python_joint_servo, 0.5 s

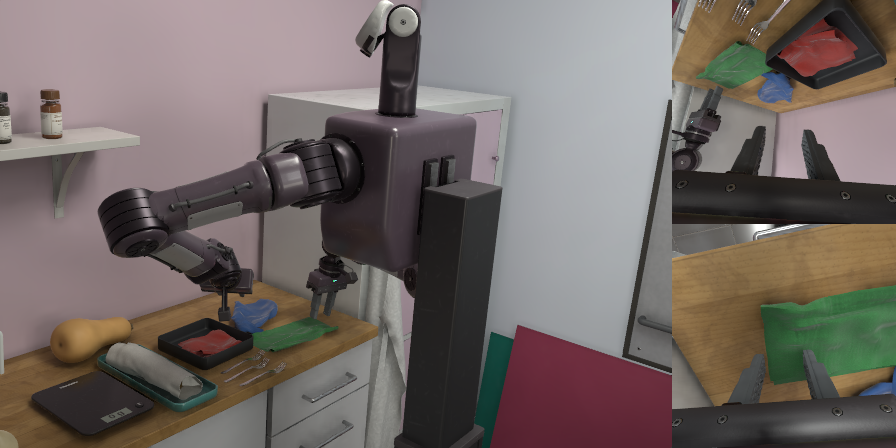R joints -1 -2 22 93 -45 -82 29, 448 -285 920, 14 7 -99, 10 99 8, 41. L joints 65 65 -111 125 3 -20 63, 430 66 1080, 53 -62 -58, 77 64 1, 39. Torso joints 940. Base. Camera -739 1156 1708, 60 -75 -27, -77 -64 6
right.servo_j([-0.023, -0.033, 0.382, 1.622, -0.784, -1.438, 0.511])
right.gripper.move(0.041)
left.servo_j([1.136, 1.132, -1.937, 2.180, 0.053, -0.347, 1.101])
left.gripper.move(0.039)
torso.move(0.940)
base.move(0.000, 0.000, 0.000)

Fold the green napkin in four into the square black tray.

right.servo_j([-0.035, 0.026, 0.332, 1.551, -0.735, -1.353, 0.514])
base.move(0.000, 0.000, 0.001)
